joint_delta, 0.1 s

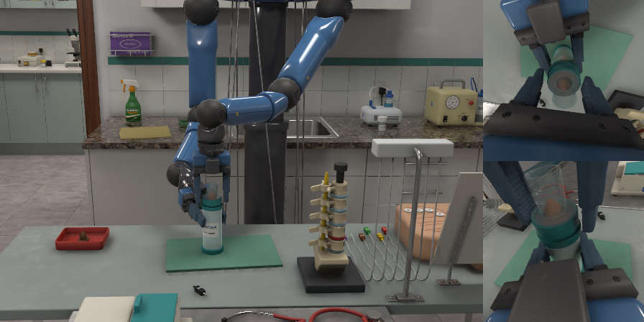R joints 5 -5 81 80 -39 -91, 559 -123 101, 78 54 -30, 57 -82 -1, 51. L joints -35 42 52 0 -94 47, 559 -124 162, 0 0 -100, -20 98 0, 64. Torso joints 831. Base. Camera 1847 41 634, -96 -7 -28, -7 100 1

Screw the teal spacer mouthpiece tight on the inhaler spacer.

R486490509502539506491 L500501499501499759500 B500500500
